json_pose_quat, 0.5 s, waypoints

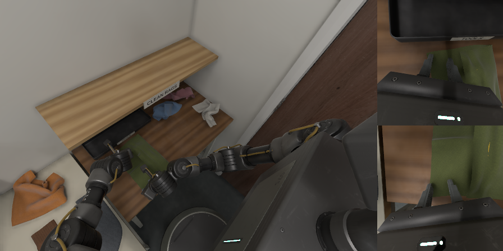R 439 54 16, 41 11 -91, 26 -97 0, 37. L 656 56 17, 56 -15 -81, -27 -96 0, 34. Camera 224 172 868, 30 -49 -82, -73 -67 13
{"right": {"position": [0.439, 0.054, 0.016], "rotation": [0.027, -0.969, -0.127, -0.213], "gripper": 0.037}, "left": {"position": [0.656, 0.056, 0.017], "rotation": [0.039, 0.944, -0.128, 0.303], "gripper": 0.034}}

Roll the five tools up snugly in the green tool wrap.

{"right": {"position": [0.439, 0.053, 0.013], "rotation": [0.028, -0.968, -0.126, -0.214], "gripper": 0.031}, "left": {"position": [0.656, 0.055, 0.013], "rotation": [0.041, 0.944, -0.128, 0.301], "gripper": 0.025}}
